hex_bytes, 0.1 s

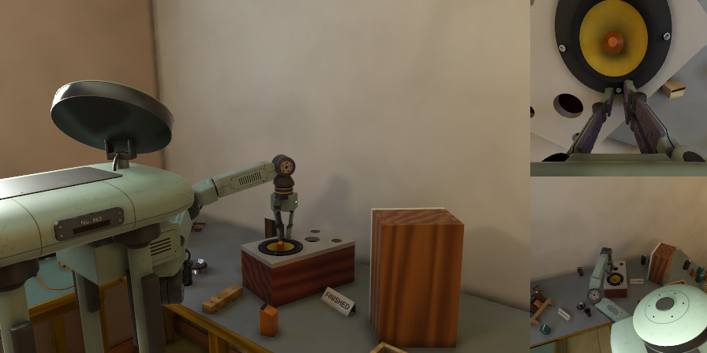R 53 529 1492, 0 100 0, -94 0 33, 16. Base. Camera 701, -1 21 98, 100 3 0

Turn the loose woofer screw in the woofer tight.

7FF80F79A8057EA7D5DDF800800800
